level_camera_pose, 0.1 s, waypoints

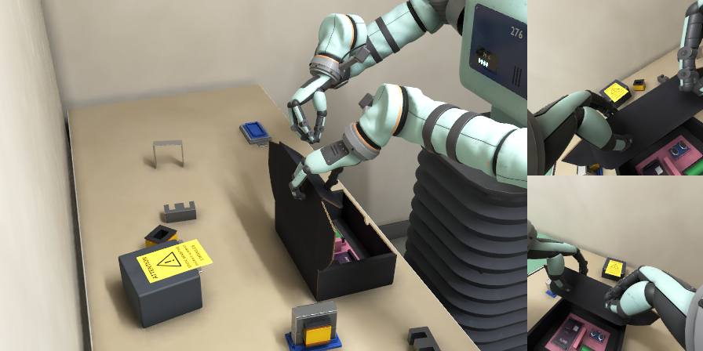R 87 500 959, 19 86 -48, -96 5 -28, 0, tips 11 34 104, 19 42 105, 3 42 105. L 83 543 854, -11 94 33, 95 0 31, 36, tips 14 -15 104, 18 -63 105, 4 -65 105. Base. Camera 1542, 0 52 86, 100 1 0
R522625490519586452404505472000t500500500i500500500m500500500 L521636464489594533595500531036t500500500i500500500m500500500 B500500500

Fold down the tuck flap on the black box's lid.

R515624496515583446402503478021t501486501i500516501m500513501 L520638464490594532595500530031t500495499i500502499 B500501500
